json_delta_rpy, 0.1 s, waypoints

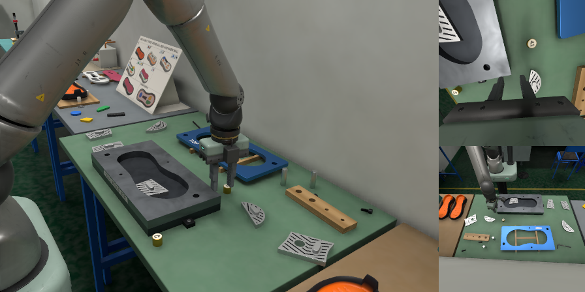R 534 45 80, 0 0 -100, 99 -15 0, 34. Base. Camera 53 -564 538, 55 72 -42, 80 -59 4

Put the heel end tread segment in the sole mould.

{"arm": {"position": {"x": 23.2, "y": -28.2, "z": -5.6}, "rotation": {"roll": -0.2, "pitch": -0.2, "yaw": 0.6}}}
